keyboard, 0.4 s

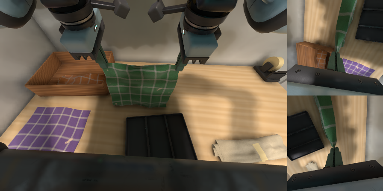R 108 199 248, 1 98 21, 2 -21 98, 2. L -121 196 258, 2 98 21, -3 21 -98, 2. Base. Head 3 55. Camera 430, 0 82 57, 100 0 0

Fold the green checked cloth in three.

R> d1 f18 w22 k1 x2 L> d1 f20 w22 k1 x2
